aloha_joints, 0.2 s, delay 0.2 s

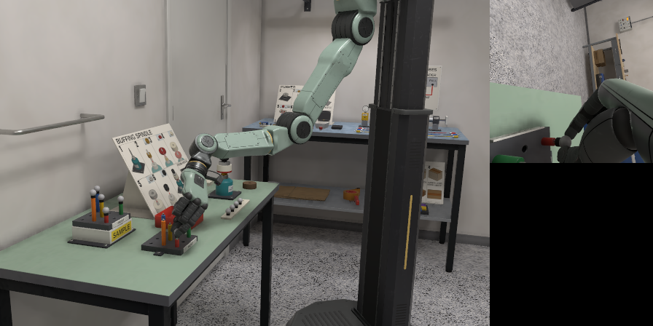R joints -19 30 59 40 -57 -106, 717 336 68, 56 12 -82, -19 98 1, 4, tips 20 40 149, 21 72 150, 8 54 78, -13 51 69. Torso joints 690. Base. Camera 831 1620 523, -22 -95 -21, -97 22 2
[-0.335, 0.530, 1.038, 0.697, -0.991, -1.848, 0.03, 0.020, 0.040, 0.149, 0.021, 0.072, 0.150, 0.008, 0.054, 0.078, -0.013, 0.051, 0.069, 0.690, 0.000, 0.000, 0.000]

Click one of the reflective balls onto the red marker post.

[-0.335, 0.528, 1.054, 0.691, -1.003, -1.837, 0.00, 0.021, 0.047, 0.147, 0.022, 0.066, 0.148, 0.008, 0.054, 0.078, -0.013, 0.051, 0.069, 0.690, 0.000, 0.000, 0.000]
